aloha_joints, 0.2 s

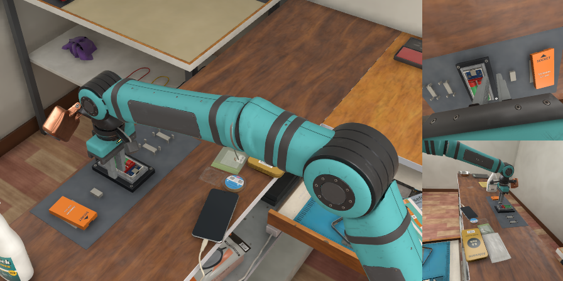R joints -32 28 77 0 75 0, 791 461 821, 0 0 -100, -53 85 0, 18. Camera -147 598 1772, 68 -27 -68, -38 -92 -1
[-0.563, 0.483, 1.346, 0.000, 1.302, 0.001, 0.16]

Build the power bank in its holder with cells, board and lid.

[-0.631, 0.508, 1.303, 0.000, 1.321, 0.030, 0.53]
